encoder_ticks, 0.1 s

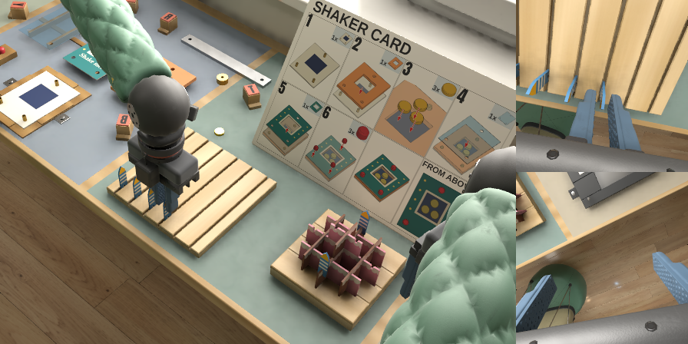R joints -9 117 16 105 117 -88 21, 634 -577 283, 0 0 -100, 0 -100 0, 110. L joints 105 22 -103 119 -82 77 -72, 574 -82 57, 0 0 -100, 23 -97 0, 16. Torso joints 465. Camera 223 -719 903, 45 52 -73, 79 -61 5
1942,3375,2234,3248,3374,1046,2288,110,3243,2296,872,3404,1119,2919,1230,16,465

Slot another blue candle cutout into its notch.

1942,3375,2234,3248,3374,1046,2288,110,3243,2296,872,3404,1120,2919,1230,0,465
